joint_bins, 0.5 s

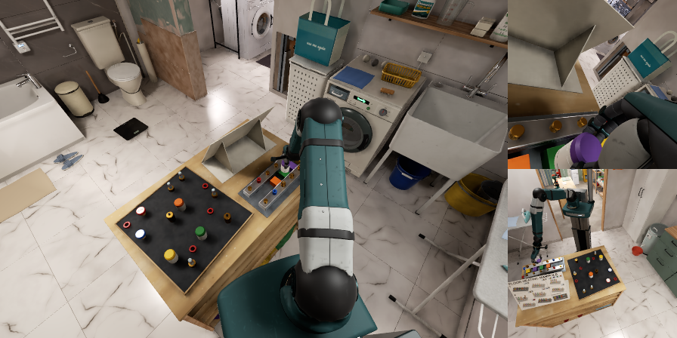R joints 22 63 92 -12 0, 637 -219 149, 0 0 -100, 92 -38 0, 33, tips 16 22 124, 24 71 125, 5 71 125. Torso joints 936. Base. Head -18 52. Camera 12 149 1001, 59 -19 -79, -31 -95 0

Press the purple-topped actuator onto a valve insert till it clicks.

151 146 86 152 128 50 127 128 128 128 128 128 128 128 128 128 128 128 128 128 128
